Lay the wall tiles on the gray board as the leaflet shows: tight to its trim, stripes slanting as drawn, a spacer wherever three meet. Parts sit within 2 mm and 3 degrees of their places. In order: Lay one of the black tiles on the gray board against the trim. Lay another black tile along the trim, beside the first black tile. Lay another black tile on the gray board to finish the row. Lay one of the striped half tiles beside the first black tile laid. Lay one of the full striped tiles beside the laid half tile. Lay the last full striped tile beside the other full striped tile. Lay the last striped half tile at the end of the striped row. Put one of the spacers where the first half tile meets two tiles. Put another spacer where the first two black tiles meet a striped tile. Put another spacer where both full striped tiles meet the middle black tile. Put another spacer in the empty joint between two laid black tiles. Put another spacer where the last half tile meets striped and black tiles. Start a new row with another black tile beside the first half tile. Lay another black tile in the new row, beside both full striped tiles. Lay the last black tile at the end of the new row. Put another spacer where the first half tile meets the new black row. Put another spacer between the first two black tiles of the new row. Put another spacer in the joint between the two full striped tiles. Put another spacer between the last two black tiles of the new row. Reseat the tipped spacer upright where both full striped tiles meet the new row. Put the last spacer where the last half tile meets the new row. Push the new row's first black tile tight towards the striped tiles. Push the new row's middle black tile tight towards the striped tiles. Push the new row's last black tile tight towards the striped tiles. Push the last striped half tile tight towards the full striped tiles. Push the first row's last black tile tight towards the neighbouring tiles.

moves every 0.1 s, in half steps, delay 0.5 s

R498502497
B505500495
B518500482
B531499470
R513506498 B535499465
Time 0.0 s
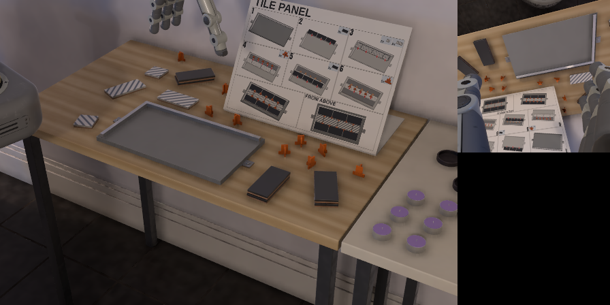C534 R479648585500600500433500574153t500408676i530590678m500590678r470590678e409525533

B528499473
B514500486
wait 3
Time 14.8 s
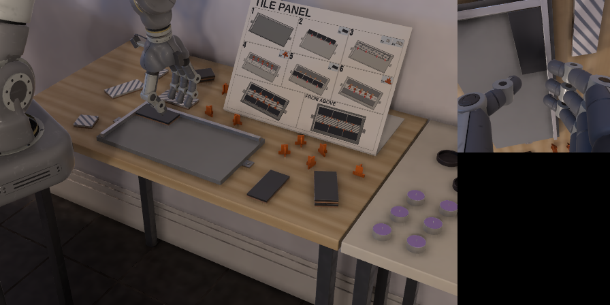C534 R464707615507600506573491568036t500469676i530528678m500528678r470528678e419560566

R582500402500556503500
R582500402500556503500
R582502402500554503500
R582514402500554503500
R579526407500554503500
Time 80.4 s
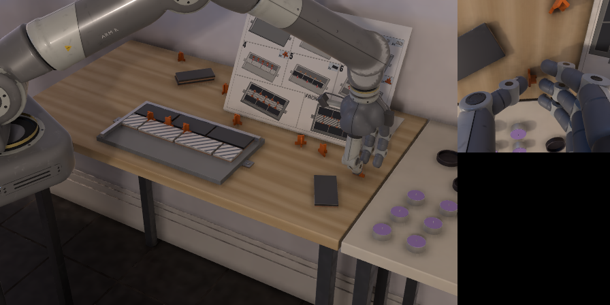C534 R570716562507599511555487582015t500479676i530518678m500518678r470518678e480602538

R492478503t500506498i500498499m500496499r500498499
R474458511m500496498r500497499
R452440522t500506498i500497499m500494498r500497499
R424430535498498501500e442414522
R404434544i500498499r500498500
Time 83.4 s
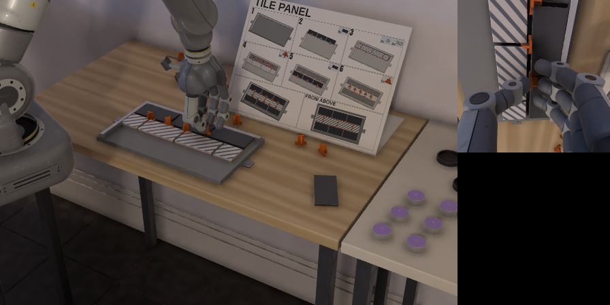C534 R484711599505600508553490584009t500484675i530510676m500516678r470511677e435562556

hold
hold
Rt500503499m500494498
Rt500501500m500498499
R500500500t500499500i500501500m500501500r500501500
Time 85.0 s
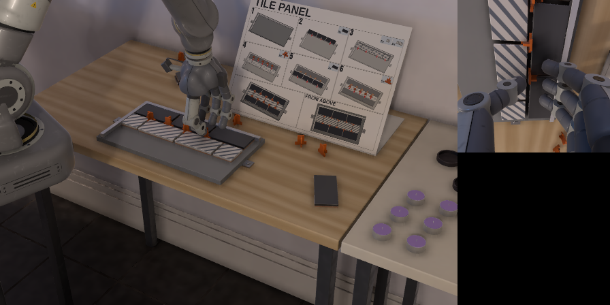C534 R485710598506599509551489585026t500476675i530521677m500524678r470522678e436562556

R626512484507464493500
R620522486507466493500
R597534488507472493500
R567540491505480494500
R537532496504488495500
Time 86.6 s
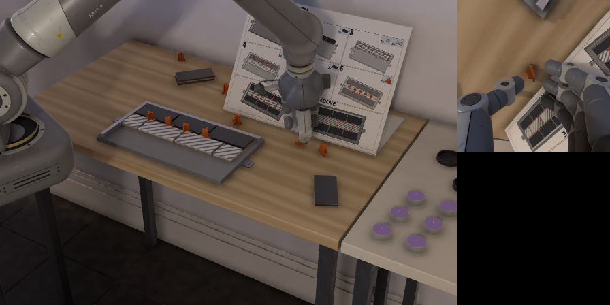C534 R541713593509597521497479598028t500473676i530524678m500524678r470524678e468584540

Rt500503499i500499500m500499499r500499499
Rt500506498i500498499m500498499r500498499
R499492498t500507497i500496499m500497499
R494480499498502501500i500497499r500498499
R474460499498510501500t500505498i500497499m500495498r500498499
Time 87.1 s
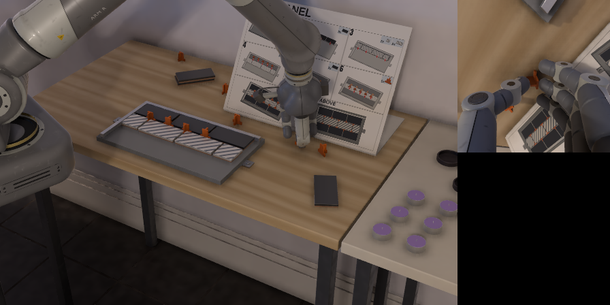C534 R540717593509597521497479598012t500482676i530515678m500517678r470516678e469585540

R453444499497518500500
R427442498496526501500i500499500m500494498
R407456497494532502500
R400476498494536502500
R397492497494536502500
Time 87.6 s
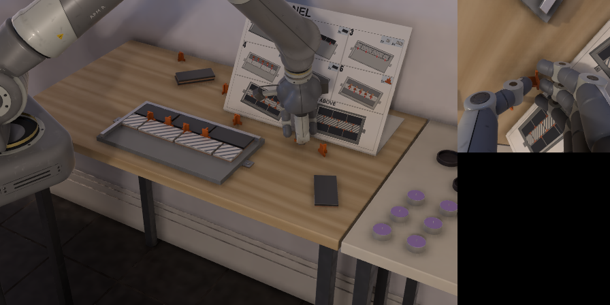C534 R540715593509597521497479598009t500486675i530512677m500517678r470513677e468584540

R398504494492536503500
R403512495493534505500
R422524497495528503500
R444534498495522503500t500503499
R470528499497512502500
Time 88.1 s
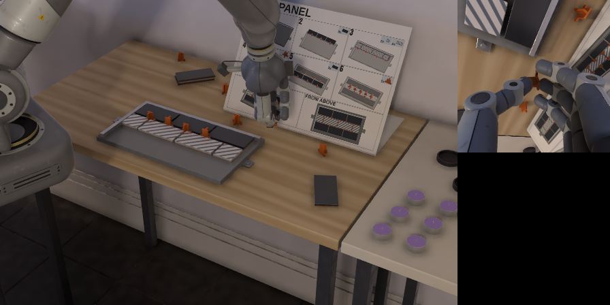C534 R519703591513598515523482596008t500486674i530511677m500517678r470512676e449566545

R490518500498504501500
R497508500
hold
hold
hold
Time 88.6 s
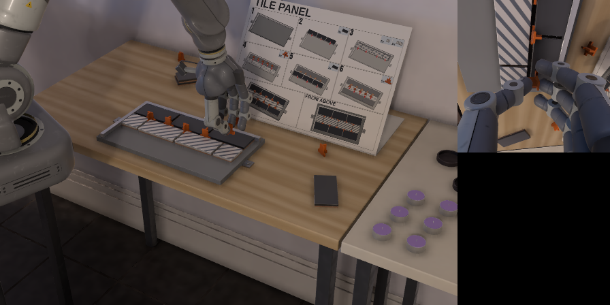C534 R496708590514599506551487585008t500486674i530511677m500517678r470512676e435561553

R499502498497500502500
R497504500
R498504501497500502500
R499502498
R500510497
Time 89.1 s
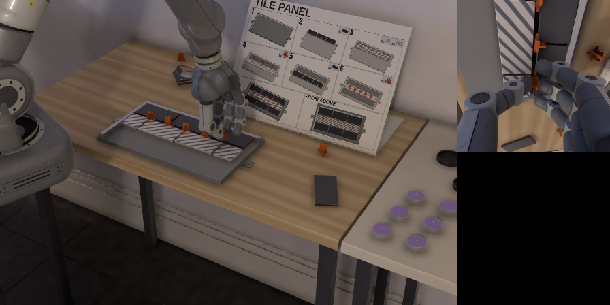C534 R494710590514599505552488584008t500486675i530511677m500516678r470512676e436562555

R500518500
R500512500
R500504500r500499500
Rm500495498
hold
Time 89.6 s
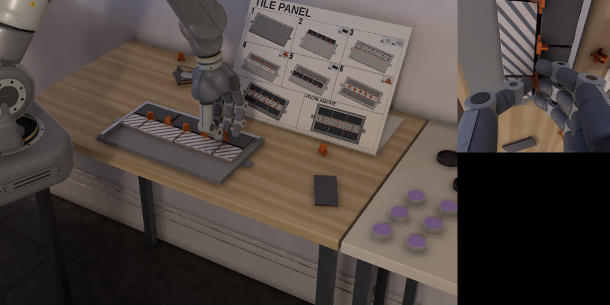C534 R494711589512599503552491585007t500486675i530511677m500516678r470512676e436563556

Rm500496499
Rt500501500m500499500
R500500500t500499500i500501500m500501500r500501500
Rt500498500i500503500m500502500r500503500
Rt500496500i500504500m500504500r500504500
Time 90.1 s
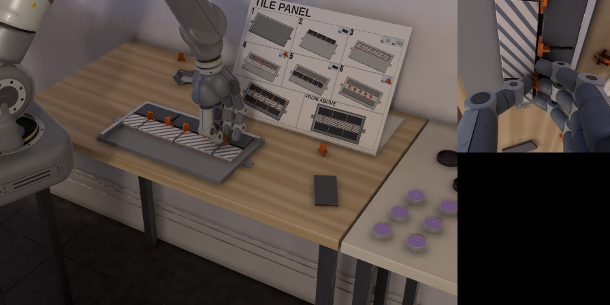C534 R494714589512599503552491585007t500486675i530511677m500516677r470511676e438564557

R500498500t500495500i500505500m500505500r500505500
R500496500t500487501i500513501m500511500r500513501
R498490501t500488501i500512501m500508500r500512501
R497480507500498500500i500510501r500510501
R494462526500492500500
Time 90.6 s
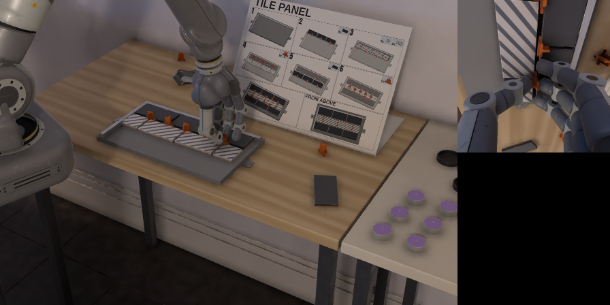C534 R494714589512599503552491585010t500485675i530513677m500517678r470513676e438564557

R490450551500486503500t500497500
R484460580498478504500
R481476604498472504500
R481492614498472504500e499524547
R479498618498472504500
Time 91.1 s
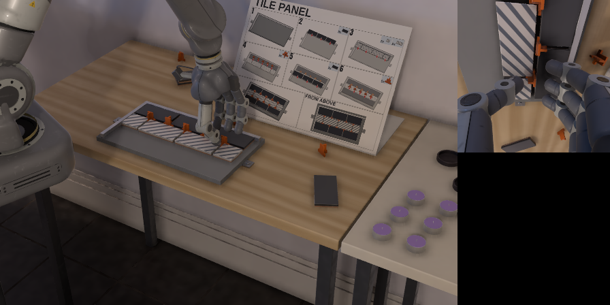C534 R493710591512599503551491585032t500472676i530526678m500527678r470526677e436563556

R476500618498472504500
R478500617498472504500
R478500617500470503500
R479500618500470503500
R476502618498472504500
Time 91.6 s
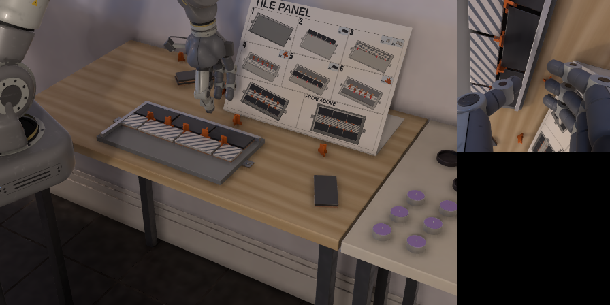C534 R488703616508600504530494595035t500470676i530528678m500527678r470528678e433564562

R478506617498472504500
R478520617500472503500
R479534608500472503500
R484544588498476501500
R490546561500484500500
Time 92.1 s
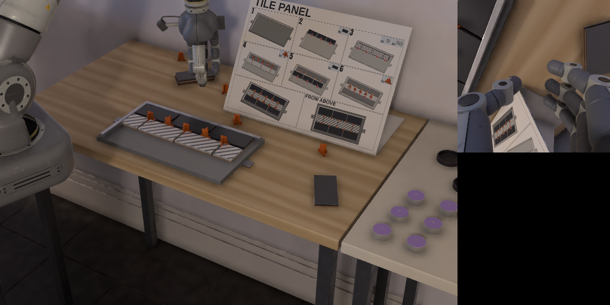C534 R481702649503600502503498600035t500470676i530528678m500527678r470528678e435575578

R494532533502490499500
R501518512502496499500
R501506502
hold
hold
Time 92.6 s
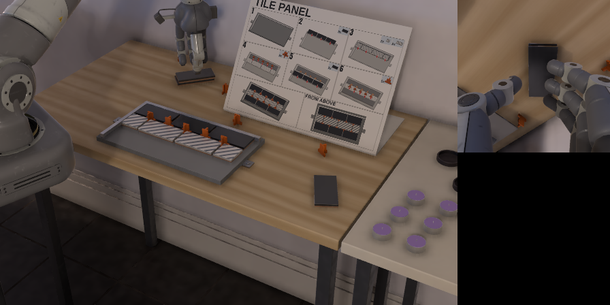C534 R475711678500600499478501598035t500470676i530528678m500527678r470528678e437597596

R500508500t500505500i500496500m500496500r500493500
R500516500r500491500
R500512500t500505500i500496500r500496500
R500504500t500505500i500496500m500496500r500501500
Rt500505500i500496500m500496500
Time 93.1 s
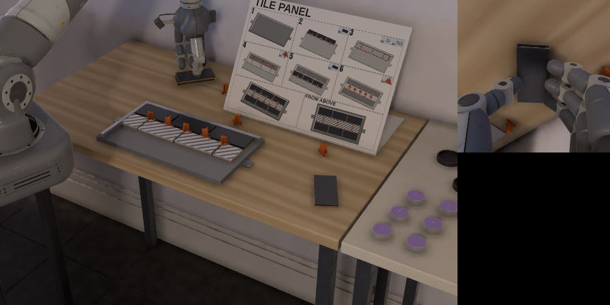C534 R474714681500600500475500597035t500470676i530528678m500527678r470528678e437603599

Rt500499500i500496500
Rt500503499i500499500m500499500r500499500
Rt500507498i500498499m500498499r500497500
R499496496t500511497i500496499m500497499r500495499
R497484492500502500500
R487460472500510500500i500495498
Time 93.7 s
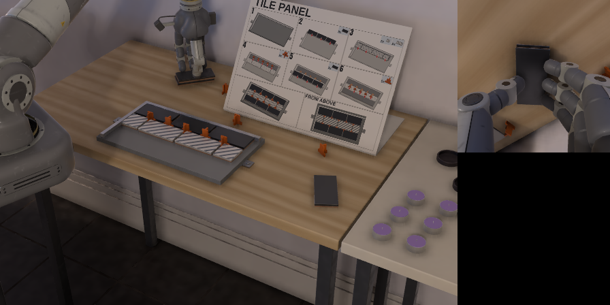C534 R474716681500600500475500597026t500474676i530522678m500522678r470524678e437604600

R476440449500516500500m500495498
R464440422500524500500
R454454405500528500500
R449470391498532501500
R445486385498534501500
R444496383498534501500
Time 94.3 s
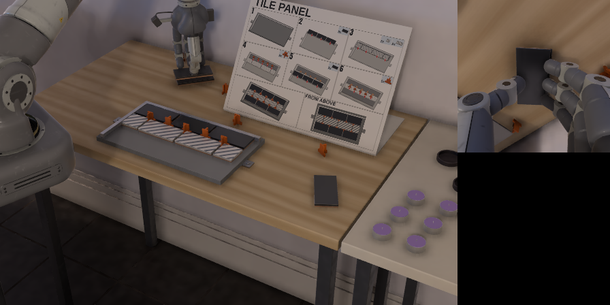C534 R472710676500600500480500598026t500475676i530523678m500523678r470523678e436599597

R442500381498532501500
R444500380498532501500
R442500381497534502500
R445508385497534502500
R445522389498532501500
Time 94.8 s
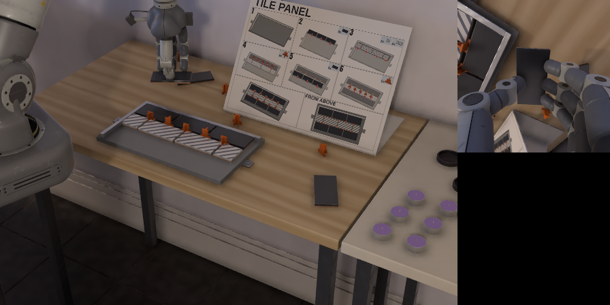C534 R459702648501600501509499600026t500475676i530523678m500523678r470523678e427572579

R455534409498528501500
R468540432498522501500
R482534461498514501500
R493520483
R498508497
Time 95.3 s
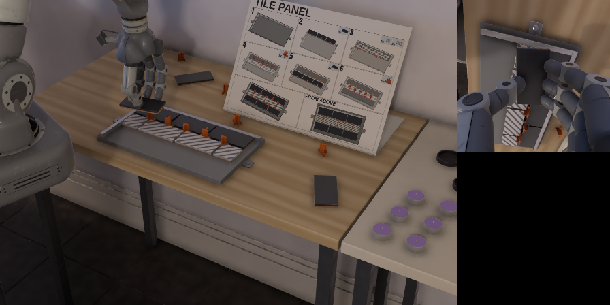C534 R444703615501600501540499591026t500475676i530523678m500523678r470523678e416557562

R500502500498500501500
hold
hold
R500508500
R500516500
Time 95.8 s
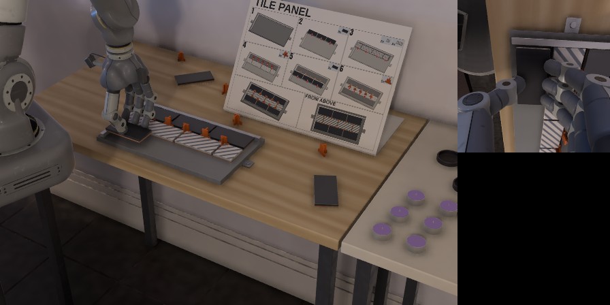C534 R438711602500600501553499585026t500475676i530523678m500523678r470523678e414556559

R500516500
R500510500
hold
R502502499
hold
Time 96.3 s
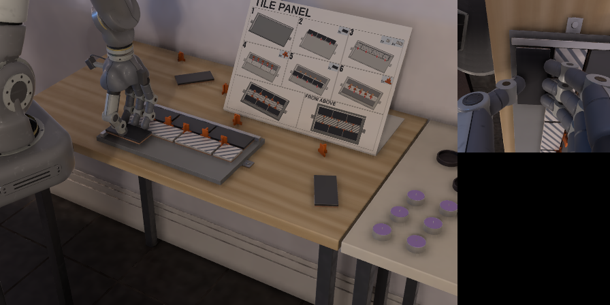C534 R438713602500600500553500585026t500475676i530523678m500523678r470523678e414556560

R500500500
hold
Rt500506497i500497499m500498499r500497499
R500502500t500500499i500502500m500502500r500502500
Rt500496500i500504500m500504500r500504500
R500500500t500495500i500505500m500505500r500505500
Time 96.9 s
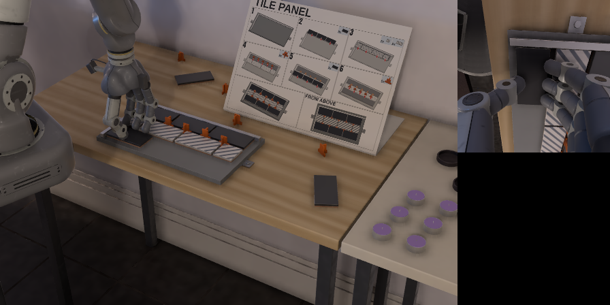C534 R438715602500600500553500585026t500475676i530523678m500523678r470523678e416558563

Rt500494500m500503500
R500496500t500495500
R501490502t500498500r500502500
R505480507500498500500r500501500
R514462527500490500500t500501500
R524448551500482500500r500499500
R537458579500476500500
R549476603500470500500
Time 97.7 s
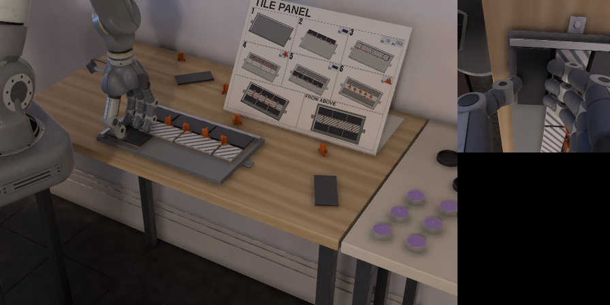C534 R438715602500600500553500585036t500469676i530528678m500528678r470528678e416558562

R555490615500466500500e534538562
R558498619500466500500
R556500617500466500500
R556502617502466499500
R556504617502466499500
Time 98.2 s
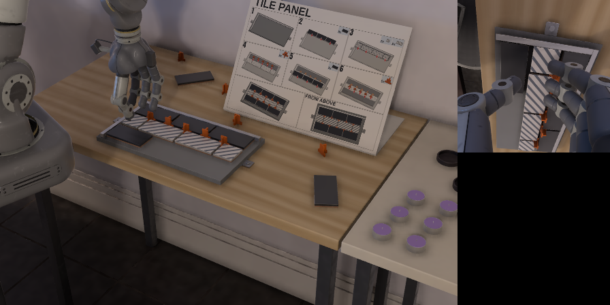C534 R443705613500600501542499591036t500469676i530529678m500528678r470528678e415557561

R556510617502468499500
R555526611503468498500
R552538603504470499500
R542544586503474500500
R534548564502480499500
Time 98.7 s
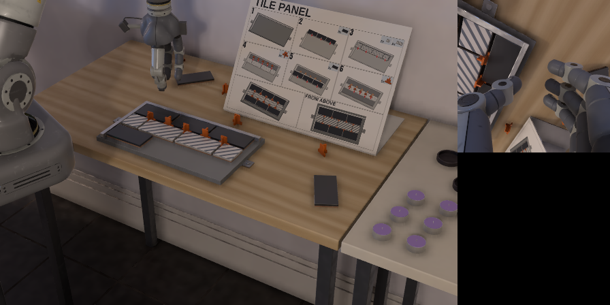C534 R458703646500600499511501599035t500469676i530529678m500528678r470528678e426570578

R519538540503486498500
R507520517
R502506503
hold
hold
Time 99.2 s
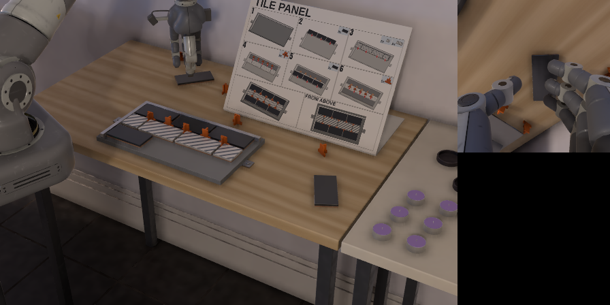C534 R472711675499600499481501598035t500469676i530529678m500528678r470528678e436596596

R500500500
Rt500502500i500498500m500498500r500498500
R497508500t500510500i500490500m500496500r500495500
R494514499i500495500m500496500
R494512499t500504500i500495500m500496500r500495500
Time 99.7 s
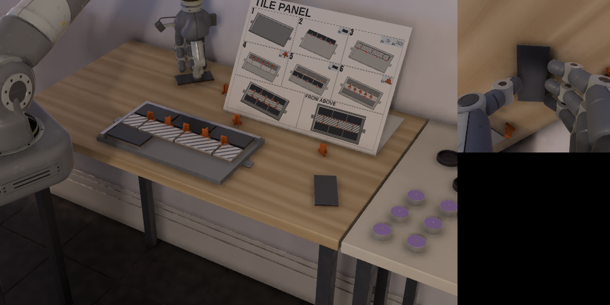C534 R474717681500600500475500597035t500469676i530529678m500528678r470528678e438604600

Rt500499500i500499500m500496500r500495500
Rt500501500m500501500r500499500
Rt500505498i500498499m500499499r500498499
Rt500509498i500496499m500498499r500497499
R499506498t500512496i500495498m500496499r500495498
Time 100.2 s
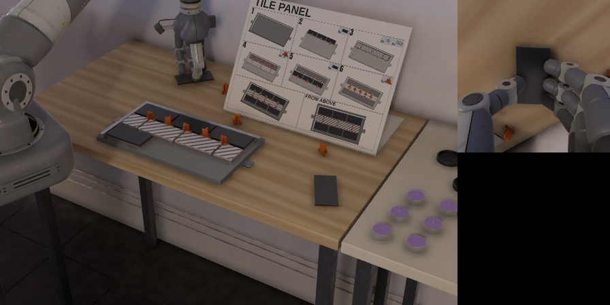C534 R474718681500600500475500597026t500475676i530524678m500524678r470524678e438605600

R498500497
R498490494
R495466476500506500500
R494440453500514500500
R491432423500520500500
R487438399500526500500
R482456385498530501500
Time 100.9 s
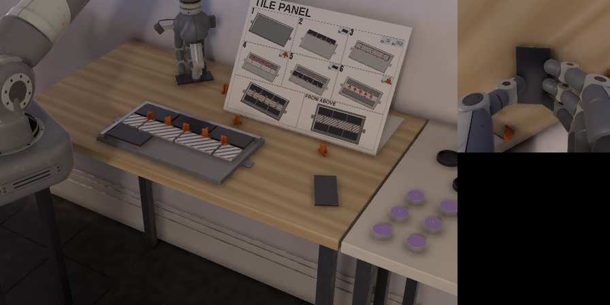C534 R474718680500600500475500597026t500475676i530523678m500524678r470524678e438604600

R482476378498530501500
R482492378498528501500
R483498380498528501500
R481500381497530502500
R483500380497530502500
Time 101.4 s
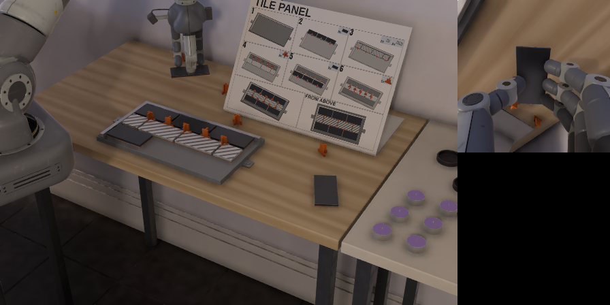C534 R471704664501600501490499599026t500475676i530524678m500524678r470524678e435584587

R483500380498528501500
R483500380498528501500
R481510384498530501500
R482522385498530501500
R486534404498524501500
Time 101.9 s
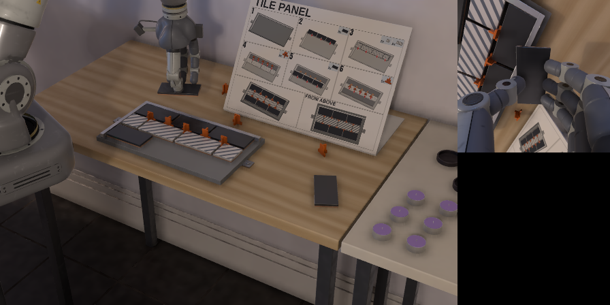C534 R467701631500600501518499598026t500475676i530524678m500524678r470524678e428565569

R490540431498518501500
R495534462497512500500
R497520485
R498508497
R500502500
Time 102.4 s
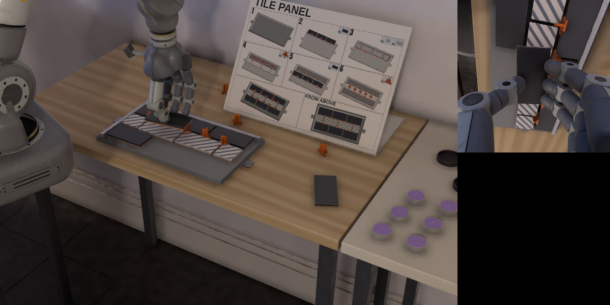C534 R462704597500600501545499589026t500475676i530524678m500524678r470524678e422555553

hold
hold
R502502499
R500506497
R499512498
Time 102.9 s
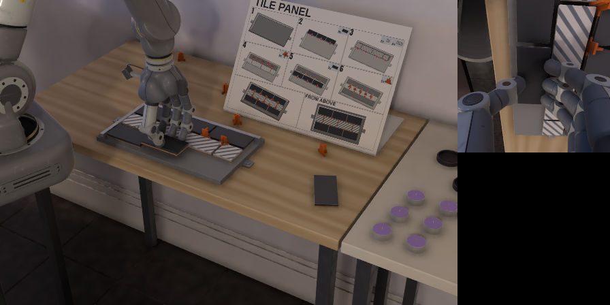C534 R461711587500600500554500584026t500475676i530524678m500524678r470524678e425556554

R499518498
R500512500
R501504502500502500500
R500498500
hold
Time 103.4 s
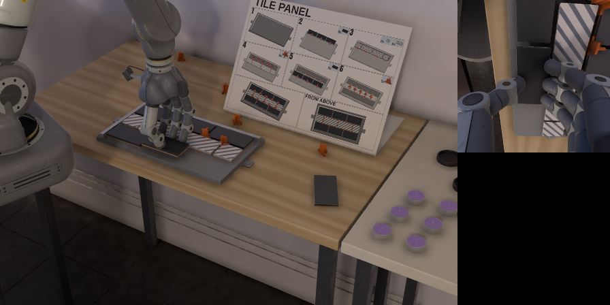C534 R461713587500600500553500585026t500475676i530524678m500524678r470524678e425557554

hold
hold
R500502500t500510497m500496499r500495499
Rt500504498i500499499m500499499r500499499
Rt500497500i500503500m500503500r500503500
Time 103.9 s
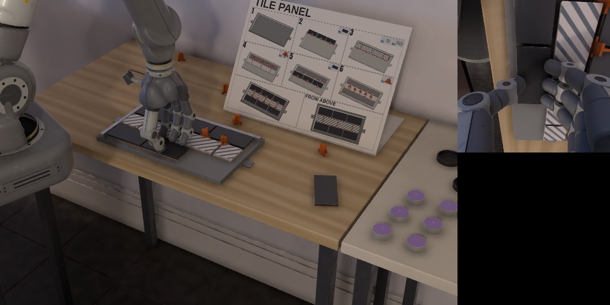C534 R461715587500600500554500584026t500475676i530524678m500524678r470524678e427558556

Rt500495500i500504500m500504500r500504500
R500498500t500494500i500504500r500504500
R500496500t500494500
R502490499t500497500
R507480495500502500500t500499500
R526460489500510500500t500501500
R550444477500520500500
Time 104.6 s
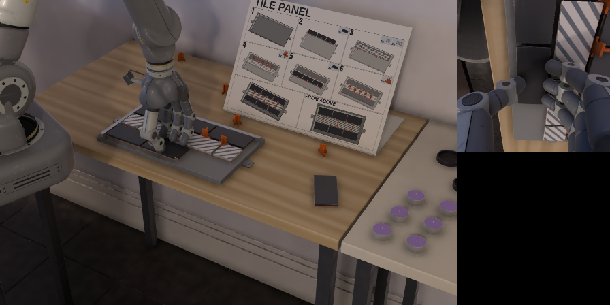C534 R461715587500600500554500584029t500474676i530526678m500526678r470526678e427558556

R579442463500530500500
R601454452498536501500
R612474447498538501500
R614492446500538500500
R614498446500538500500
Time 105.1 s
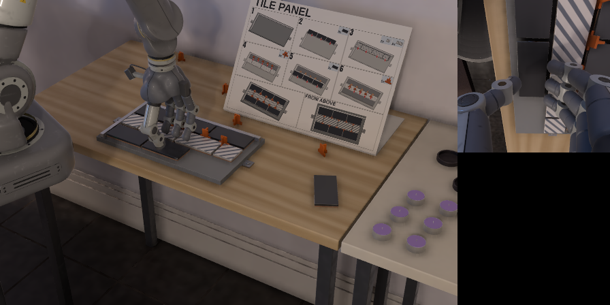C534 R464710586501600500557500582036t500469676i530528678m500528678r470528678e425556553

R614500446500538500500e556532509
R615502448499540498500
R615504448499538498500
R615514445500538497500
R614530446500538497500
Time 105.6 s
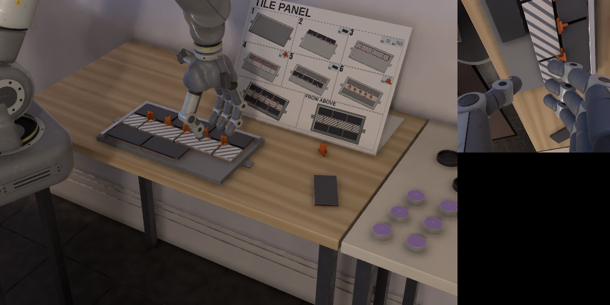C534 R491699574500600500581500559035t500470676i530528678m500528678r470528678e431557547

R610544448500538497500
R606552452500538497500
R584554460500532497500
R561550471500522497500
R534534486500512497500
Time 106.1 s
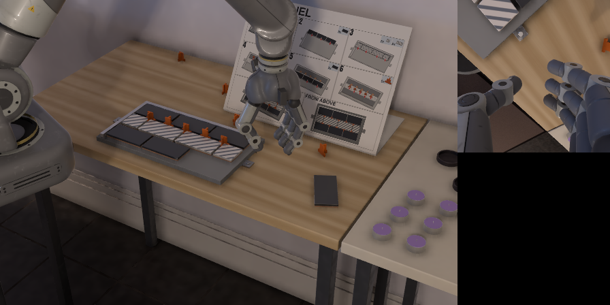C534 R524701559499600500597501525035t500470676i530528678m500528678r470528678e449568549

R512518496500506497500
R500506500
hold
R501500502
hold
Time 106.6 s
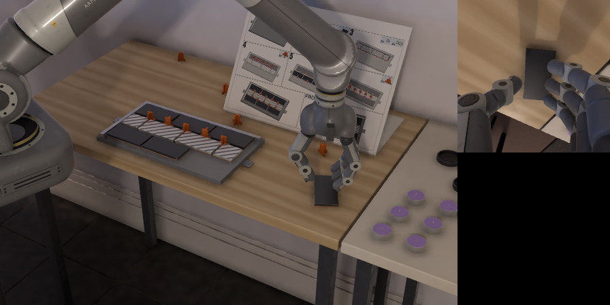C534 R549714547499600500600501493035t500470676i530528678m500528678r470528678e469588548

Rt500504500i500496500m500496500r500496500
R499508498t500505500i500495500m500495500r500495500
R500514497r500495500
R502512499500498500500t500505500i500495500m500495500r500495500
Rt500499500i500495500m500495500r500495500
Rt500501500i500501500m500501500r500499500
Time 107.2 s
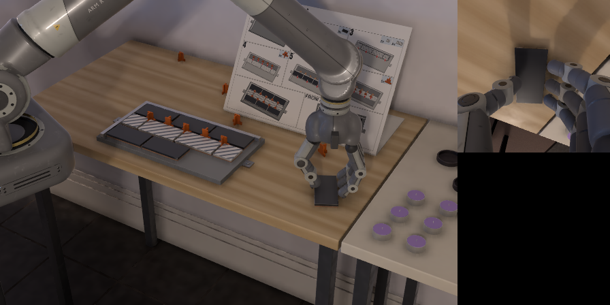C534 R551717547500600500600500491035t500470676i530528678m500528678r470528678e471590548

R500506500t500505498i500500499m500499499r500499499
Rt500509498i500498499m500498499r500498499
R500504500t500511497i500496499m500496499r500496499
R498496501r500496499
R492484503500496500500
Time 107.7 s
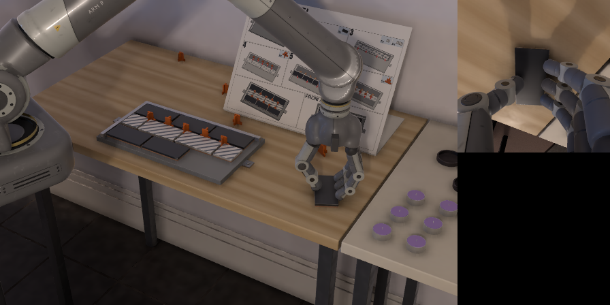C534 R551718546500600500600500492026t500472676i530521678m500521678r470521678e471591548

R474460511500484500500
R447438523500472500500
R417428535500460500500
R394432544500452500500
R384450548498448501500
R381470550498446501500
R380490552500446503500
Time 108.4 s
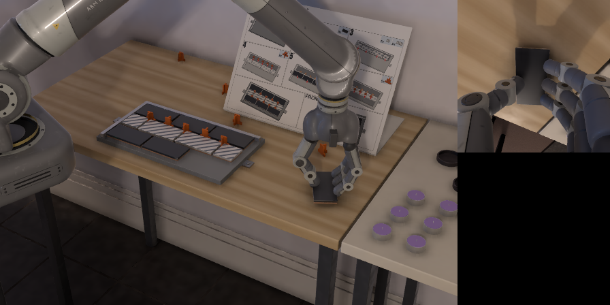C534 R548714547500600500600500497026t500474676i530523678m500522678r470522678e468587548

R378504550500446503500
R383524549500446503500
R389538547500448503500
R409546538500456503500
R435544526500468503500
